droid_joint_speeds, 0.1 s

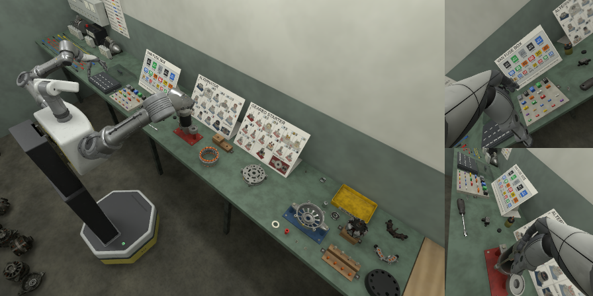R joints 130 66 -144 108 -33 17 151, 594 -169 231, 0 0 -100, 71 70 0, 1, tips 18 38 121, 19 63 123, 7 49 68, -11 46 61. L joints -10 85 43 138 87 -89 42, 432 457 305, 0 0 -100, -100 0 0, 104, tips 9 10 133, 25 -112 135, 6 -113 135, -11 -113 131. Torso joints 702. Base. Camera -96 -1156 1254, 49 44 -76, 68 -73 2

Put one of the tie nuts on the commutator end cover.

[0.00, 0.00, 0.00, 0.00, 0.00, 0.00, 0.00, 0.98, 0.000, -0.014, 0.005, 0.000, 0.000, 0.000, 0.000, 0.000, 0.000, 0.000, 0.000, 0.000, 0.00, 0.00, 0.00, 0.00, 0.00, 0.00, 0.00, 0.00, 0.000, 0.000, 0.000, 0.000, 0.000, 0.000, 0.000, 0.000, 0.000, 0.000, 0.000, 0.000, 0.000, 0.000, 0.000, 0.00]
